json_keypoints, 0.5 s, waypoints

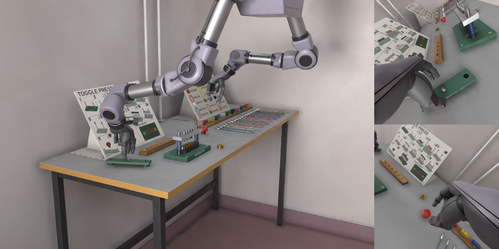R 352 -299 182, -4 13 -99, 96 26 0, 13, tips 15 27 125, 22 67 126, 5 43 74, -11 40 66, -27 38 59. L 447 268 46, 0 0 -100, -35 94 0, 54, tips 15 -13 124, 24 -82 125, 5 -82 125, -11 -41 66, -27 -38 59. Base. Camera -465 1410 496, 48 -85 -23, -87 -49 0
{"right": {"points": [356.7, -314.6, 301.3, 336.3, -303.2, 182.4, 368.5, -294.4, 182.4], "thumb": [15.0, 26.6, 124.8], "index": [22.2, 66.7, 126.2], "middle": [5.0, 43.4, 73.8], "ring": [-11.3, 40.2, 65.7], "little": [-27.1, 37.8, 59.4]}, "left": {"points": [447.4, 268.3, 166.3, 434.2, 302.6, 46.2, 460.4, 233.5, 46.4], "thumb": [15.1, -13.2, 124.1], "index": [23.7, -81.9, 125.1], "middle": [5.0, -82.4, 125.1], "ring": [-11.3, -40.5, 65.8], "little": [-27.1, -37.8, 59.0]}, "base": [0.0, 0.0, 0.000]}

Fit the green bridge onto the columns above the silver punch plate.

{"right": {"points": [356.6, -314.7, 301.2, 336.1, -303.2, 182.3, 368.3, -294.4, 182.3], "thumb": [14.9, 26.7, 124.8], "index": [22.5, 66.7, 126.2], "middle": [5.0, 43.4, 73.9], "ring": [-11.5, 40.2, 65.8], "little": [-27.3, 37.7, 58.9]}, "left": {"points": [445.3, 268.1, 158.6, 432.5, 301.4, 38.5, 457.9, 234.4, 38.6], "thumb": [15.1, -13.3, 124.2], "index": [23.7, -79.9, 125.1], "middle": [5.0, -80.4, 125.1], "ring": [-11.3, -40.3, 66.5], "little": [-27.1, -37.7, 60.0]}, "base": [-0.1, 0.2, 0.000]}
